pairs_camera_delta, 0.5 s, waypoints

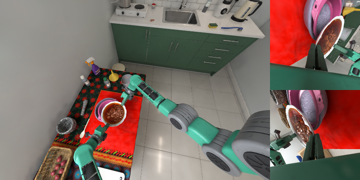R -108 130 753, -46 81 36, 47 -13 88, 4. L -200 261 684, 25 -25 93, 25 -92 -32, 4. Base. Camera 854, 0 -47 -88

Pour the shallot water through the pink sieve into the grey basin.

R: position x=-2 y=-6 z=+5 rotation rx=+0.5 ry=-0.3 rz=-0.5 grip=-4 | L: position x=+1 y=-6 z=+4 rotation rx=-0.5 ry=+0.0 rz=+0.0 grip=-4 | base forward=+0 left=+0 turn_left=+0.0
